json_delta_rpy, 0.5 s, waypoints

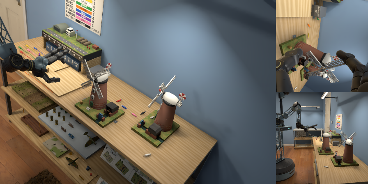R 898 -91 255, 86 32 -39, 30 29 91, 89, tips 0 -63 176, 30 124 157, 0 49 178, -30 124 157. Base. Camera 727 -1402 1106, 39 71 -58, 92 -36 18

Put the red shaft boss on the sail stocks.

{"arm": {"position": {"x": -53.0, "y": 91.8, "z": 0.8}, "rotation": {"roll": -4.4, "pitch": 12.1, "yaw": -0.6}, "grip": 0.35, "thumb": {"thumb_x": 0.0, "thumb_y": 17.6, "thumb_z": -4.5}, "index": {"index_x": 0.0, "index_y": -0.6, "index_z": 0.4}, "middle": {"middle_x": 0.0, "middle_y": -21.9, "middle_z": -17.9}, "ring": {"ring_x": 0.0, "ring_y": -0.5, "ring_z": 0.5}}, "base": {"forward": -0.1, "left": 0.0, "turn_left": 0.1}}
